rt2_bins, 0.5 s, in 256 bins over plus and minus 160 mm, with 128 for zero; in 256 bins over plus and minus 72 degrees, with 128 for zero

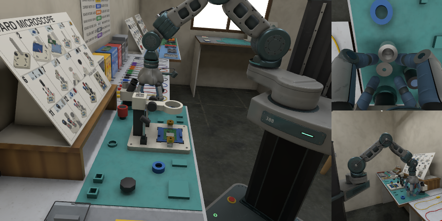R 280 -478 813, 0 0 -100, 100 1 0, 50, tips 0 -35 157, 34 0 158, 0 34 158, -34 0 157. Base. Camera 868 204 1215, -64 -63 -43, -72 69 7

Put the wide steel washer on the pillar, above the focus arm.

0 129 128 118 128 128 128 178 128 130 128 126 128 128 128 126 128 130 128 128 128 128 128
